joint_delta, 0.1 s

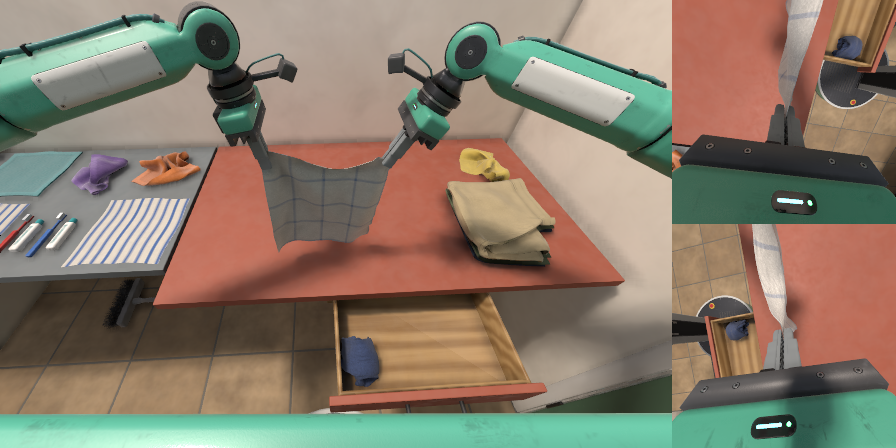R joints 95 42 -82 100 111 -77 -34, 586 -106 1130, -2 47 -88, 100 4 0, 2. L joints 102 40 -86 102 105 -89 -23, 573 136 1135, 1 -18 -98, -100 -5 0, 2. Torso joints 655. Base. Head 0 48. Camera 135 0 1444, 67 0 -75, 0 -100 0

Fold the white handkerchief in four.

R500500500500500500500503 L500500500500500500499498 B500500500 E500500
